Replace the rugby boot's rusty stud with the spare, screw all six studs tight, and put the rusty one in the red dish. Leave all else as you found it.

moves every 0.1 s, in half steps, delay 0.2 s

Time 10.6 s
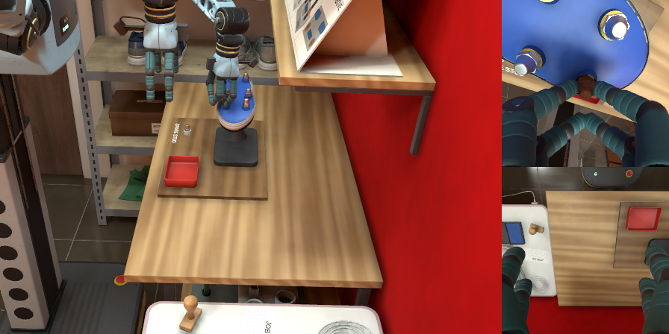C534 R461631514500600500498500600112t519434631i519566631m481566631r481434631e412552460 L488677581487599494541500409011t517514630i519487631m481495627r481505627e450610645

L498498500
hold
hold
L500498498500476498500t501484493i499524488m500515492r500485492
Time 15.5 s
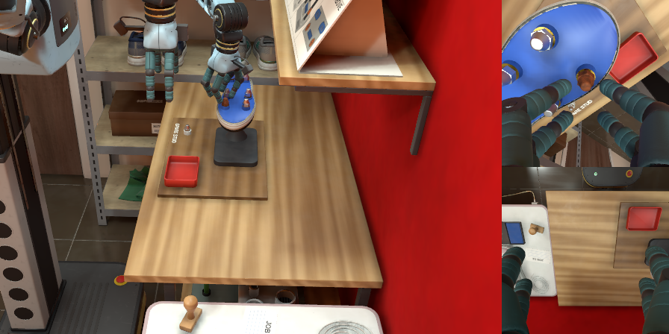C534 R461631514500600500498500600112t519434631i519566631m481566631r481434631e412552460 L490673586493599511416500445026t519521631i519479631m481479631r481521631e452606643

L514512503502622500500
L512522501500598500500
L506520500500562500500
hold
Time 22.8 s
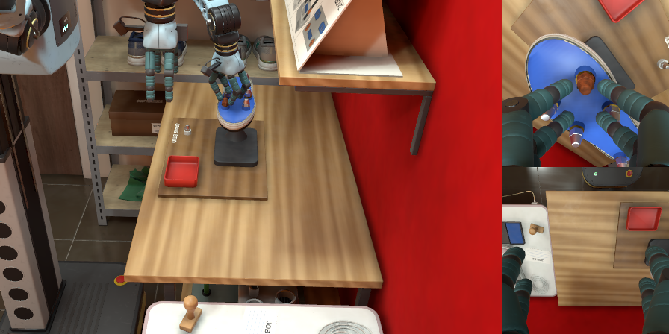C534 R461631514500600500498500600112t519434631i519566631m481566631r481434631e412552460 L495675586509599510427500568022t519519631i519480631m481481631r481519631e451605645

hold
hold
L496498502500500498500t500494500i500505500m500504500r500496500
L496498502498502498500
Lt500494500i500505500m500504500r500495500
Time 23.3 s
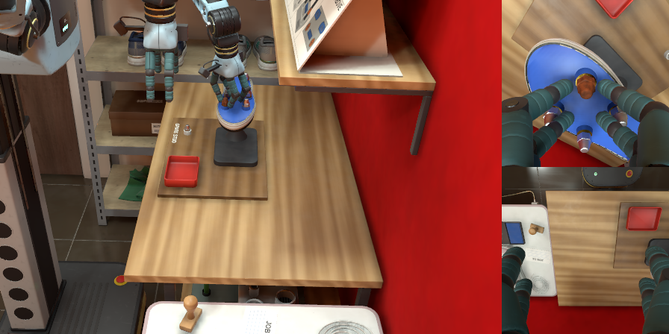C534 R461631514500600500498500600112t519434631i519566631m481566631r481434631e412552460 L495676586510599509432500573022t519519631i519480631m481481631r481519631e451605645

L498498502498496500500t500499499i500505499m500504500r500495500
L496498504500476500500t500500499i500501499m500504500
L494498506500450500500t500495498i500505498m500502499r500498499
L488498507500414500500t500491497i500510496m500506497r500493497
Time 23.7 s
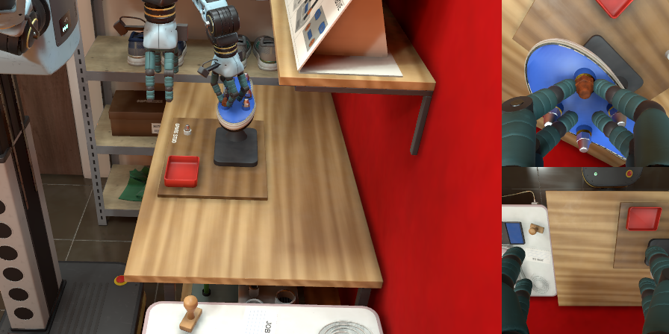C534 R461631514500600500498500600112t519434631i519566631m481566631r481434631e412552460 L495676586510599509432501573014t519515632i519484632m481485631r481514631e451605645

L482498509500384500500t500488496i500515494m500511495r500489495
L480498505500366500500i500515494r500490495
L478498501500358500500i500515494
L478498497500356500500
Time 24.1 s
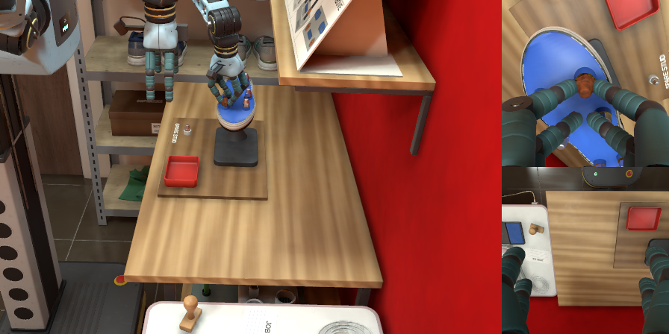C534 R461631514500600500498500600112t519434631i519566631m481566631r481434631e412552460 L494676587505599512407500537012t519513631i519485631m481492628r481507628e451606644

L480498495500354500500r500495498
L482498491500354500500e500506498
L485498487502354500500
L487498485502356500500
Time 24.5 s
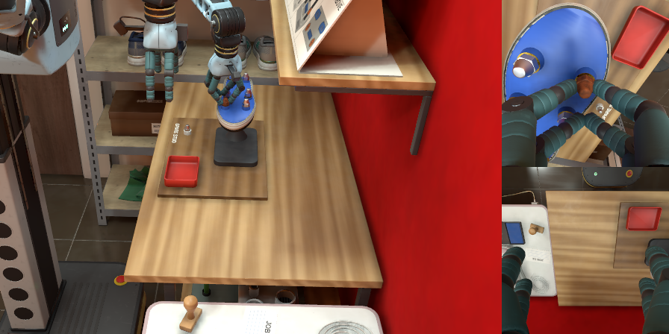C534 R461631514500600500498500600112t519434631i519566631m481566631r481434631e412552460 L490676587494599512411500454011t519513631i519486631m481493628r481506627e451608643

L491498482500356500500
L497498482500354500500
L501500482500354500500
L505500484500354500500
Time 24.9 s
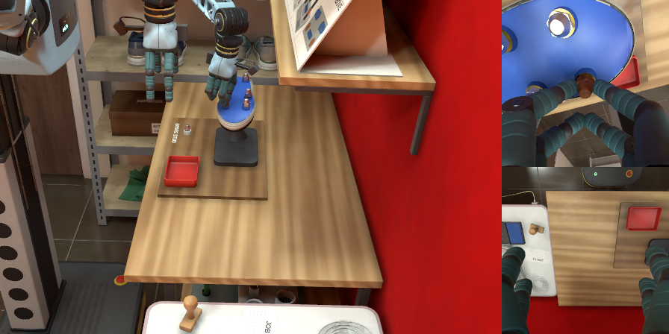C534 R461631514500600500498500600112t519434631i519566631m481566631r481434631e412552460 L488676584487599504477501403011t519513631i519486631m481493628r481506628e451610644

L507498486500356498500
L512498489500356498500
L514498491500356500500
L516498495498354500500
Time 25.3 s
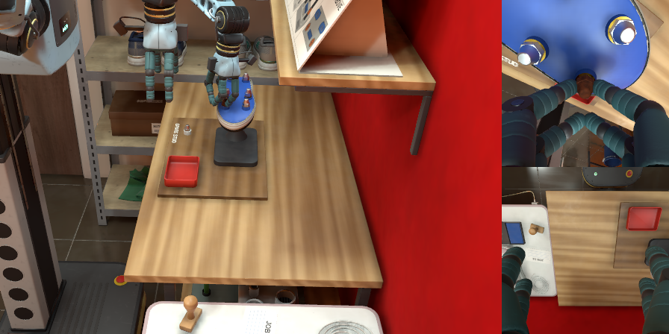C534 R461631514500600500498500600112t519434631i519566631m481566631r481434631e412552460 L488676580489599493560501420011t518513631i519486631m481493628r481506628e450611646

L518498499500354500500
L518498503500354500500
L516498507500354500500
L515498511500356498500e500496502
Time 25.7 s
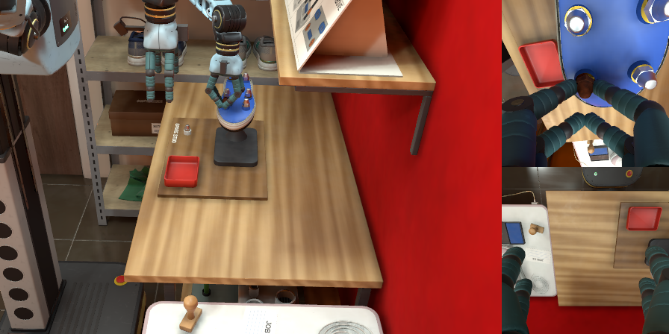C534 R461631514500600500498500600112t519434631i519566631m481566631r481434631e412552460 L492676578498599487600501494011t518513631i519486631m481493628r481506628e449612648

L513498515500358498500
L509498516500376500500
L505498514500400500500
L500500510500438500500
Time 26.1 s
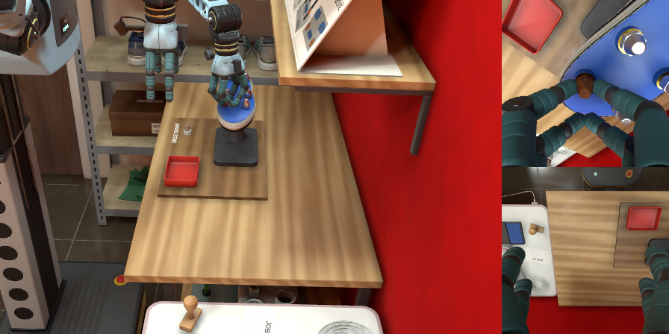C534 R461631514500600500498500600112t519434631i519566631m481566631r481434631e412552460 L495676580509599491569500572011t518513631i519486631m481493628r481506628e448612649

hold
hold
hold
hold
